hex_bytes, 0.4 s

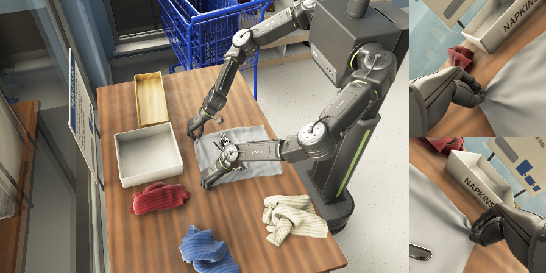R -75 1094 997, -1 100 -1, -95 -1 -30, 7, tips 12 27 105, 17 47 106, 3 47 105, -11 47 102, -23 49 92. L -18 1094 752, -1 100 0, 98 1 20, 0, tips 13 -33 104, 18 -44 105, 3 -45 105, -10 -44 103, -24 -45 92. Base. Camera 1906, -2 74 68, 100 3 0

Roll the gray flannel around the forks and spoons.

800800800800800800FFF8198F879B7F47457BF8007B47E68007948017FE793800800800800800800800FFF7F684882D8057DD81B8087F580C800800800800800800800800800
